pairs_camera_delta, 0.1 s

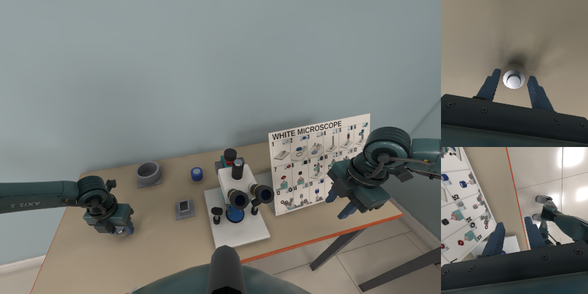R 305 156 473, -1 75 66, 24 64 -72, 37. L -319 266 580, -1 75 66, 100 1 -1, 50. Base. Camera 614, 0 -75 -66

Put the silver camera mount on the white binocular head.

R: position x=+0 y=+0 z=+0 | L: position x=+0 y=+9 z=+9 rotation rx=+0.2 ry=+0.0 rz=+0.0 | base forward=+0 left=+0 turn_left=+0.0
